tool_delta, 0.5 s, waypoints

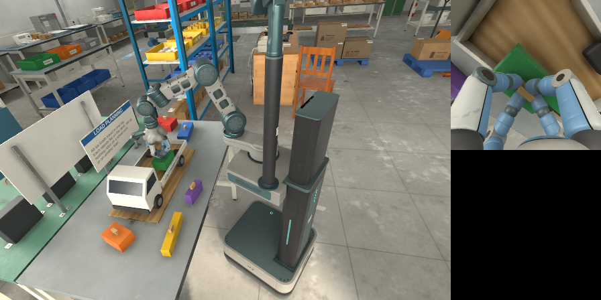R -372 679 894, 0 100 2, 21 -2 98, 23, tips 0 -21 156, 12 0 152, 0 21 156, -13 0 153. Base. Camera 848, -5 61 79, 100 8 0

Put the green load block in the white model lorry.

R500500525500500500485t500520489i481500487m500468480r521500486 B500500500
